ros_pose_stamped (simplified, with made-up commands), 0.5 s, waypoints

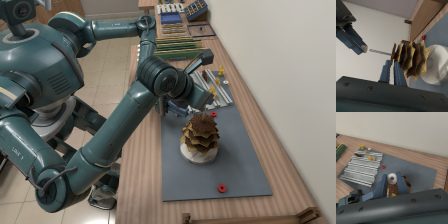R 607 -109 278, 51 51 -69, 71 -70 1, 23. L 549 -70 172, 86 -51 0, 0 0 -100, 11. Base. Camera 568 -501 635, -12 67 -73, 99 13 -4
right_pose: {position: {x: 0.6072, y: -0.1091, z: 0.2783}, orientation: {x: -0.848, y: -0.358, z: -0.362, w: 0.148}}
right_gripper: {position: 0.0227}
left_pose: {position: {x: 0.5486, y: -0.0703, z: 0.1722}, orientation: {x: -0.351, y: 0.613, z: -0.615, w: 0.350}}
left_gripper: {position: 0.0105}
base: {forward: 0.0000, left: 0.0000, turn_left: 0.000}

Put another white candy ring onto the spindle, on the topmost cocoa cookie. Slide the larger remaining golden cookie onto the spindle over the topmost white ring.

right_pose: {position: {x: 0.6080, y: -0.1098, z: 0.2671}, orientation: {x: -0.848, y: -0.358, z: -0.362, w: 0.148}}
right_gripper: {position: 0.0200}
base: {forward: 0.0000, left: 0.0001, turn_left: 0.000}
